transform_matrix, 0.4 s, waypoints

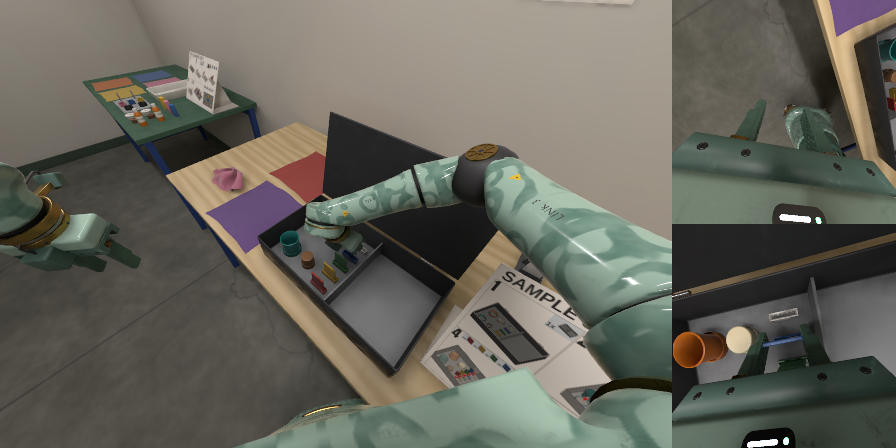R 511 -145 91, 29 -42 -86, -82 -57 0, 45. L 431 335 261, 17 -2 -99, -8 -100 0, 50. Base. Head -12 48. Camera 129 -16 615, 65 -14 -74, -21 -98 0
right matrix: 0.489 -0.824 0.287 0.511 -0.711 -0.567 -0.416 -0.145 0.505 -0.001 -0.863 0.091; gripper: 0.045
left matrix: 0.982 -0.080 0.169 0.431 -0.079 -0.997 -0.016 0.335 0.170 0.002 -0.986 0.261; gripper: 0.050
base: 0.000 0.000 0.000
head: -0.209 0.838

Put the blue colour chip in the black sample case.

right matrix: 0.490 -0.823 0.287 0.510 -0.711 -0.568 -0.415 -0.145 0.505 -0.001 -0.863 0.088; gripper: 0.039
left matrix: 0.982 -0.080 0.169 0.431 -0.079 -0.997 -0.016 0.335 0.169 0.002 -0.986 0.261
